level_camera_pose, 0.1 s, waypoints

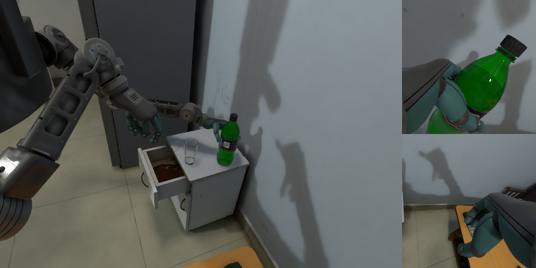R -121 398 497, 0 100 0, 95 0 -32, 43, tips 15 17 124, 24 75 126, 6 76 125, -10 41 66. L 183 626 786, 50 41 -76, -83 0 -55, 82, tips 15 2 124, 21 -94 126, 4 -96 125, -12 -96 122. Base. Camera 766, 5 61 79, 100 -9 0
R470600374500600500595500468043t500500500i500500500m500500500r500500500 L546657447550541424417500445082t500500500i500500500m500500500r500500500 B500500500

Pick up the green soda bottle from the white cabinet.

R470600376500600501592501461043t500501500 L546656447550541424416501445075t500495500i500504500m500504500r500504500
